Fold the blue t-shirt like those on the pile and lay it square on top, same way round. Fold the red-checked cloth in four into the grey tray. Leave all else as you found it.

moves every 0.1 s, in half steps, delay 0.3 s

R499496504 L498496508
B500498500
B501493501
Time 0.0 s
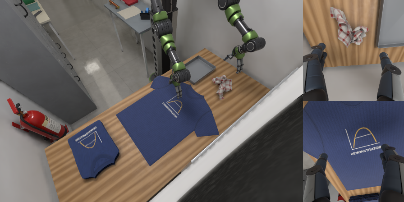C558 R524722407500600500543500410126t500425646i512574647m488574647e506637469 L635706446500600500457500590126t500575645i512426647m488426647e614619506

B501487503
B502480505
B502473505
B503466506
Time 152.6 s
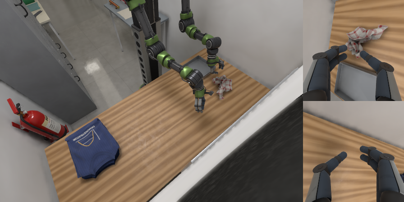C558 R563713358508576435439453437031t500475645i512524647m488523647e492663451 L612715443559581498436545438030t500524645i512477647m488477646e557672534

R499492510524538487500 L461490478489472522500
R501492511525538489500 L463488479490472521500
R502490513525536489500 L463488479492474522500
R507488514525536489500 L461488478492474522500
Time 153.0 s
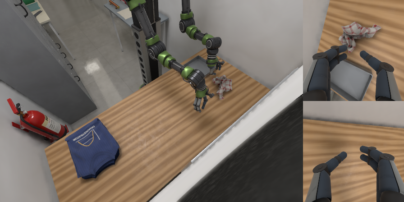C558 R562713359500584445422466447031t500475645i512524647m488523647e494661448 L606714439549587501443533425030t500524645i512477647m488477646e557672532

R507488514525536489500 L461488478492476522500
R507488516525534489500 L461488478492476522500
R509488518523532488500 L460488479492476522500
R509486518522532490500 L460486479492478522500
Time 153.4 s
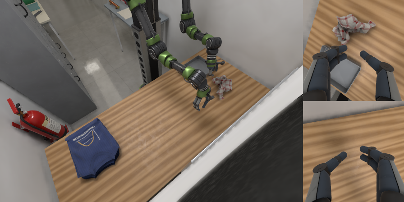C558 R563712361495591458411478461031t500475645i512524647m488523647e495660446 L600712435537593503452523415030t500524645i512477647m488477646e557671529

R510486516522530490500 L461484481493478520500
R510486516522528492500 L461484481493480520500
R511486517522528492500 L464486480495480519500
R513486516521526491500 L466486482495482519500
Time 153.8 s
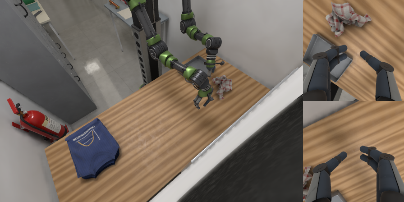C558 R564710364494596472403488477031t500475645i512524647m488523647e496658444 L593710431525597503461513409030t500524645i512477647m488477646e558670526

R513486516519524493500 L467486483495482519500
R511486515519522493500 L469486484496484517500
R511486515518522494500 L469486484496486517500
R510486513516520493500 L470486486496488515500
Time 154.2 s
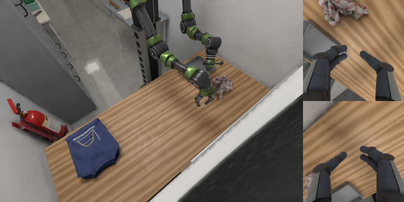C558 R566708366496599485401494492031t500475645i512524647m488523647e498656442 L587708428514599503471507405030t500524645i512477647m488477646e558669524

R509486511514516493500 L475488487497488513500
R506488508510512495500 L482490493498492509500
hold
hold
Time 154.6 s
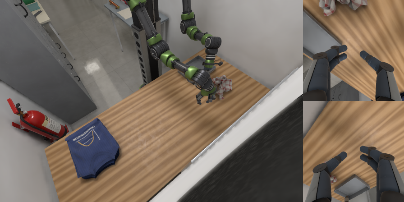C558 R568706369498600496400498504031t500475645i512524647m488523647e498655440 L582706425504600501479502402030t500524645i512477647m488477646e558668522

hold
hold
B500500504
B501499516
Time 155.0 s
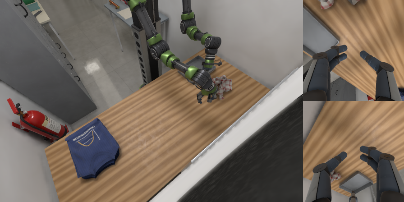C558 R569705369500600500400500509031t500475645i512524647m488523647e499655440 L579705423500600500482500402030t500524645i512477647m488477646e558668522

B503499533
B505499548
B506499559
B506499565
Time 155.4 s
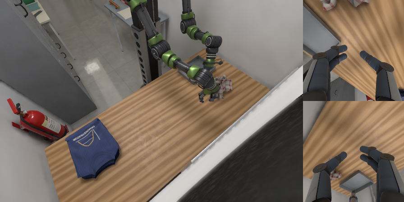C558 R574705372500600500400500506031t500475645i512524647m488523647e500655440 L583705426500600500486500401030t500524645i512477647m488477646e558668523

B506499566
R497498505 B506499562
B505499553
B503500540
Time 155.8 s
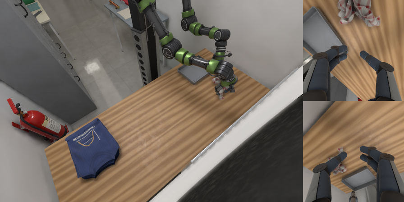C558 R605705387500600500401500488031t500475645i512524647m488523647e518654441 L604705442500600500504500400030t500524645i512477647m488477646e561668532

B502500523
hold
hold
hold
